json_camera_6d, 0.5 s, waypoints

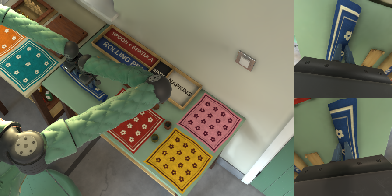R -298 -74 2039, 0 47 88, -64 68 -36, 11. L -388 -145 2076, 0 47 88, 64 -67 36, 11. Base. Camera 1809, 0 -47 -88
{"right": {"position": [-0.298, -0.074, 2.039], "rotation": [0.767, 0.567, -0.299, -0.641, 0.675, -0.364], "gripper": 0.011}, "left": {"position": [-0.388, -0.145, 2.076], "rotation": [-0.765, -0.568, 0.302, 0.643, -0.675, 0.361], "gripper": 0.011}, "base": [0.000, 0.000, 0.000]}

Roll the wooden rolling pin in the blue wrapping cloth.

{"right": {"position": [-0.286, -0.087, 2.049], "rotation": [0.766, 0.568, -0.300, -0.643, 0.676, -0.361], "gripper": 0.011}, "left": {"position": [-0.378, -0.155, 2.085], "rotation": [-0.765, -0.569, 0.301, 0.644, -0.675, 0.361], "gripper": 0.011}, "base": [0.000, 0.000, 0.000]}
